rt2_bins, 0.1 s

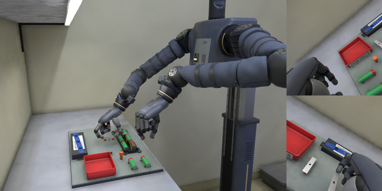R 550 -30 50, 1 18 -98, 100 0 1, 28, tips 16 17 107, 16 76 108, 7 44 64, -10 42 57, -22 41 53. L 463 225 154, 0 0 -100, -100 1 0, 7, tips 15 -31 124, 16 -62 125, 6 -43 74, -10 -40 66, -21 -39 60. Base. Camera 716 955 477, -30 -92 -23, -95 31 -1

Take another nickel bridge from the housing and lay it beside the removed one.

0 132 128 123 128 128 128 220 128 128 128 128 128 128 128 128 128 128 128 128 128 128 128 128 128 128 128 128 128 236 128 128 128 128 128 128 128 128 128 128 128 128 128 128 128 128 128 128
